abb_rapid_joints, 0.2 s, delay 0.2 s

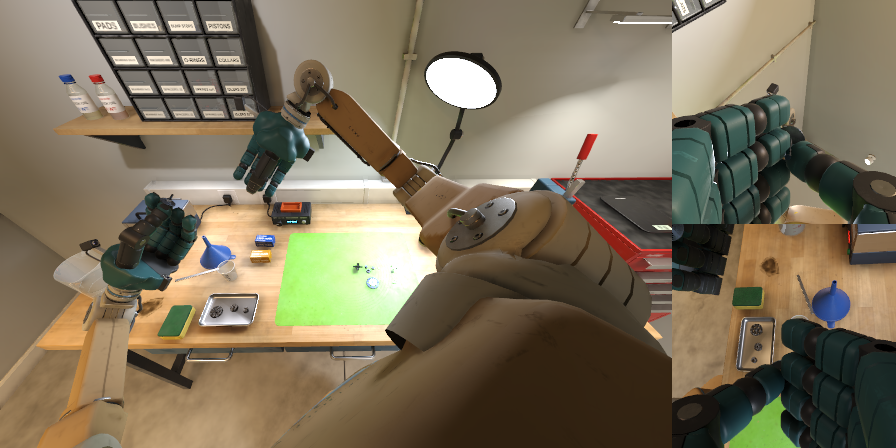R joints 34 51 106 -97 95 -99, 556 -264 405, 32 53 -78, 73 -67 -15, 0, tips 0 -14 181, 43 8 184, 14 8 184, -14 8 184, -43 8 184. L joints 39 -2 45 135 -90 40, 575 -64 410, -5 -74 67, -58 57 58, 0, tips 0 15 179, 43 -6 183, 14 -6 183, -14 -6 183, -43 -6 183. Torso joints 690. Camera 78 -63 731, 49 -51 -70, -72 -70 0
T_ROB_R: MoveAbsJ [33.7,51.3,105.7,-97.0,95.5,-99.3], vmax, fine, tool0;
T_ROB_R: g_MoveTo 0.0;
T_ROB_R: Set_thumb [0.0,-13.7,180.7];
T_ROB_R: Set_index [42.7,8.4,183.8];
T_ROB_R: Set_middle [14.2,8.4,183.8];
T_ROB_R: Set_ring [-14.2,8.4,183.8];
T_ROB_R: Set_little [-42.7,8.4,183.8];
T_ROB_L: MoveAbsJ [39.3,-2.2,44.5,134.6,-89.9,39.9], vmax, fine, tool0;
T_ROB_L: g_MoveTo 0.0;
T_ROB_L: Set_thumb [0.0,15.2,179.5];
T_ROB_L: Set_index [42.7,-5.8,182.7];
T_ROB_L: Set_middle [14.2,-5.8,182.8];
T_ROB_L: Set_ring [-14.2,-5.8,182.7];
T_ROB_L: Set_little [-42.7,-5.8,182.7];
Set_torso [689.6];

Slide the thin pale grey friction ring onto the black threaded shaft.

T_ROB_R: MoveAbsJ [38.5,48.6,102.9,-94.7,97.2,-114.8], vmax, fine, tool0;
T_ROB_R: Set_thumb [0.0,-10.7,179.7];
T_ROB_R: Set_index [42.7,7.4,183.4];
T_ROB_R: Set_middle [14.2,7.4,183.4];
T_ROB_R: Set_ring [-14.2,7.4,183.4];
T_ROB_R: Set_little [-42.7,7.4,183.4];
T_ROB_L: Set_thumb [0.0,10.4,177.6];
T_ROB_L: Set_index [42.7,-3.9,181.8];
T_ROB_L: Set_middle [14.2,-2.7,181.7];
T_ROB_L: Set_ring [-14.2,-3.9,181.8];
T_ROB_L: Set_little [-42.7,-3.9,181.8];
